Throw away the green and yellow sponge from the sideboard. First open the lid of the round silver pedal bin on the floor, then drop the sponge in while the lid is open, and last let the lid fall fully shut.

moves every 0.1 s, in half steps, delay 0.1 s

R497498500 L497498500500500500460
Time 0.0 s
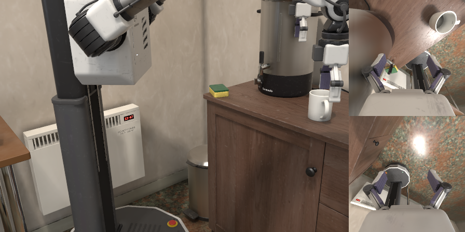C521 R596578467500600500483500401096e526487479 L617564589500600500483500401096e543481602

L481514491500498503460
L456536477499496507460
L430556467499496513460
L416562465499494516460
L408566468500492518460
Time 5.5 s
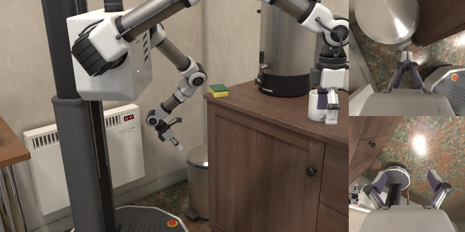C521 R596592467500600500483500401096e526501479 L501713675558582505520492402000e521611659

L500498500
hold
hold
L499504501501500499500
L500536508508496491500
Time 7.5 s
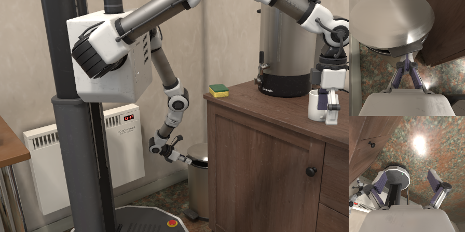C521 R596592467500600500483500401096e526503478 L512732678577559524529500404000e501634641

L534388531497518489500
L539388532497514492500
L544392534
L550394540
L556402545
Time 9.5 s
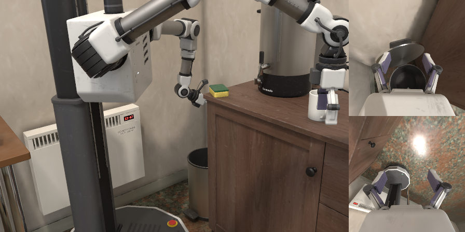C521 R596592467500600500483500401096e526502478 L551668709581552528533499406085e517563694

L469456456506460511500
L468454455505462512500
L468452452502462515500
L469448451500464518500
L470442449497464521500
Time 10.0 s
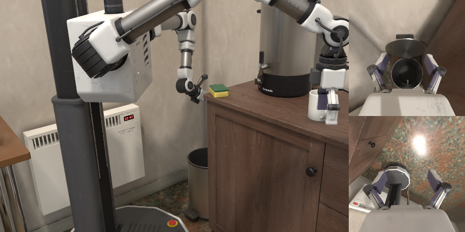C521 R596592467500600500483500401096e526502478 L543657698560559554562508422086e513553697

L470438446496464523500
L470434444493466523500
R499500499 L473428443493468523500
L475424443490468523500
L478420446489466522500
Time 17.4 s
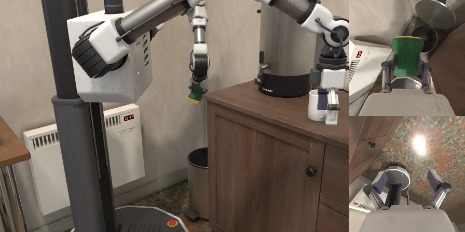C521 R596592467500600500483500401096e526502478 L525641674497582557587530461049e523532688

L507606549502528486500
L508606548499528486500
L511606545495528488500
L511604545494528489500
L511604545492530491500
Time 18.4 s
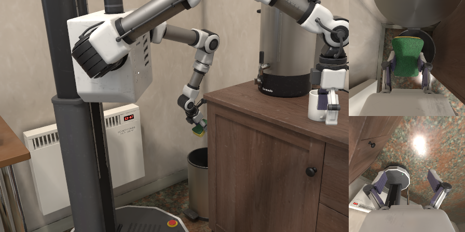C521 R596592467500600500483500401096e526502478 L532696697539582542561511422049e536577672

L525610511486532498500
L517612505489526501500
L510610501493516502500
L502596491
L498578485497502500500
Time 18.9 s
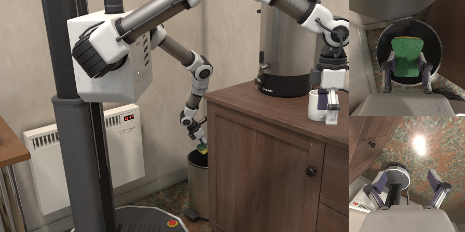C521 R596592467500600500483500401096e526502478 L537725701548585523541501409049e526606661

L498544487
hold
hold
hold
hold
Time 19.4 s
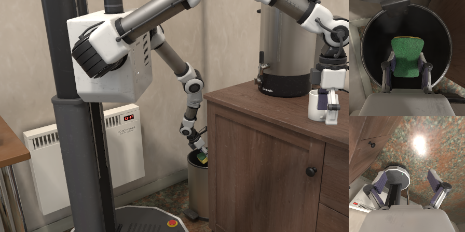C521 R596592467500600500483500401096e526502478 L537736698548585521540500408049e518618656

hold
L500496500
hold
L500496500
hold
hold
L499496499500500500533
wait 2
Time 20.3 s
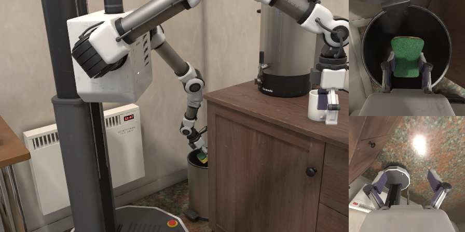C521 R596592467500600500483500401096e526502478 L537735699548585521540500408056e518617656

L500498500
hold
hold
L510482504501494496500
L529452515505484488500
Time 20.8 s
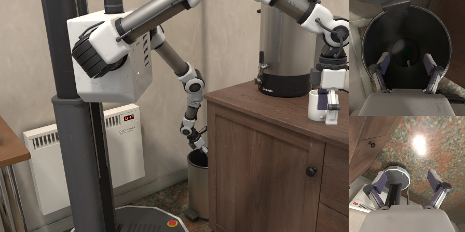C521 R596592467500600500483500401096e526502478 L537735699548585521540500408082e518617656

L544422526507474483500
L544406526509468481500
L538398523510466482500
L528394517510464485500
L518388516512464487500
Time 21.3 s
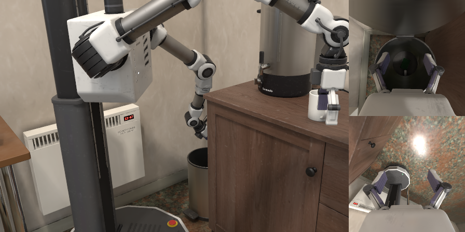C521 R596592467500600500483500401096e526502478 L547715704552576539561499421082e531602659

L511386512512466489500
L506384514512470492460
L508382518512476495460
L511382523510482498460
L513382528507488498460
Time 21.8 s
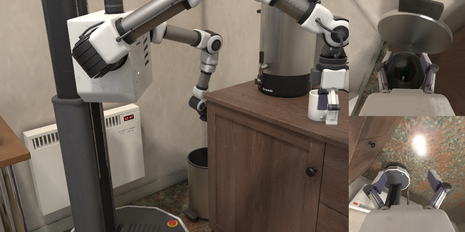C521 R596592467500600500483500401096e526502478 L550689707545569557578501437067e539575669

L517388526503492500460
L522398520500498500471
L540418525496500499500
L560448540496502499500
L578478556
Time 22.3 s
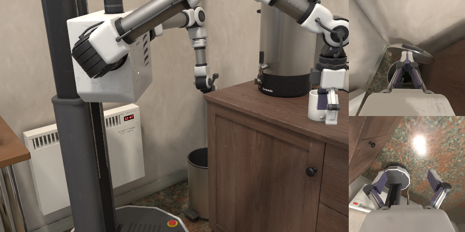C521 R596592467500600500483500401096e526502478 L557663714541569560581501442000e523549690

L584500559499502499500
L571522547
L543548527
L507560498
L473554473
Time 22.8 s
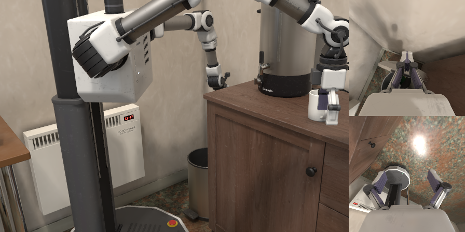C521 R596592467500600500483500401096e526502478 L573668726542569558581500441000e531553683

L448534456
L435514447
L430506443
L430506443
L427510443
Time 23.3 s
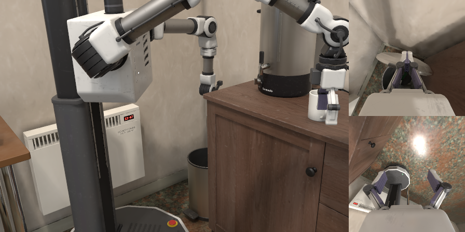C521 R596592467500600500483500401096e526502478 L560675714543569559581500441000e535559679

L426516442
L426506448499500501540
L427486459498498506540
L430462464492496512540
L437442457485496516540
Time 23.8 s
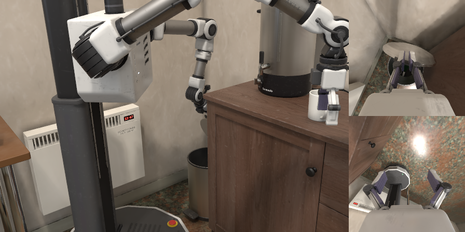C521 R596592467500600500483500401096e526502478 L542675702540571558581502442020e535561679

L447438442478498515540
L465452431476502508540
L482470442480506504536
L494484468
hold
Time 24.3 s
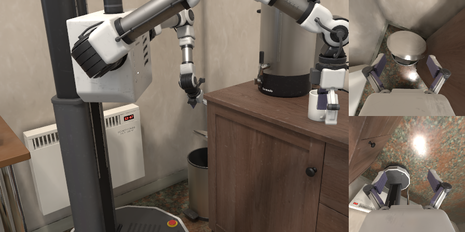C521 R596592467500600500483500401096e526502478 L532664688533582546581500441096e511550698

hold
L500498500
hold
hold
hold
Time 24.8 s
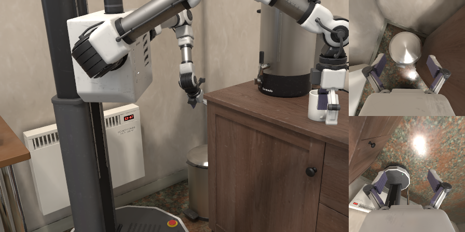C521 R596592467500600500483500401096e526502478 L532664688534583545580500441096e508550699

hold
hold
hold
hold
hold
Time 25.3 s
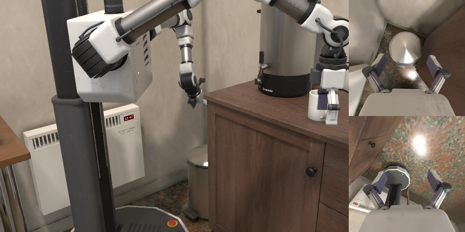C521 R596592467500600500483500401096e526502478 L532664688534583545580500441096e508550699

hold
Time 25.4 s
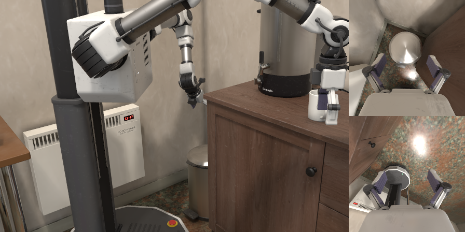C521 R596592467500600500483500401096e526502478 L532664688534583545580500441096e508550699

hold
hold
hold
hold
hold
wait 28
done
